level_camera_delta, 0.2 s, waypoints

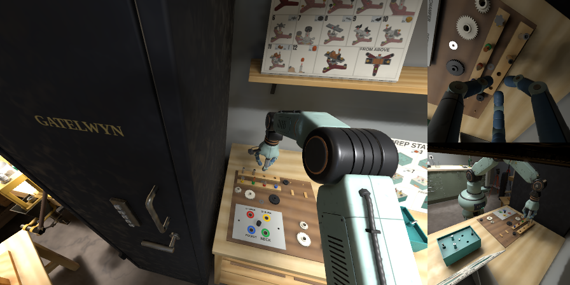R 245 591 519, 0 100 0, 25 0 97, 23, tips 0 -19 147, 17 10 147, -17 10 146. Base. Camera 1567, 0 65 76, 100 0 0

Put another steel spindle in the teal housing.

R473513517500500500501i500500500m500500500
